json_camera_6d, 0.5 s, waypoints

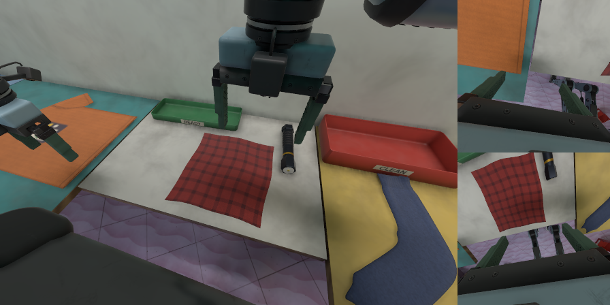R 49 -41 262, 0 66 75, 96 22 -19, 110. L -406 -8 380, 1 66 75, 95 23 -21, 110. Base. Head 17 49. Camera 411, 0 -66 -75
{"right": {"position": [0.049, -0.041, 0.262], "rotation": [0.293, -0.720, 0.628, 0.956, 0.221, -0.193], "gripper": 0.110}, "left": {"position": [-0.406, -0.008, 0.380], "rotation": [0.315, -0.716, 0.623, 0.949, 0.232, -0.213], "gripper": 0.110}, "base": [0.000, 0.000, 0.000], "head": [0.298, 0.854]}

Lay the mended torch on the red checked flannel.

{"right": {"position": [0.049, -0.041, 0.262], "rotation": [0.293, -0.720, 0.628, 0.956, 0.221, -0.193], "gripper": 0.110}, "left": {"position": [-0.393, 0.021, 0.392], "rotation": [0.460, -0.678, 0.573, 0.884, 0.291, -0.365], "gripper": 0.110}, "base": [0.000, 0.000, 0.000], "head": [0.298, 0.854]}
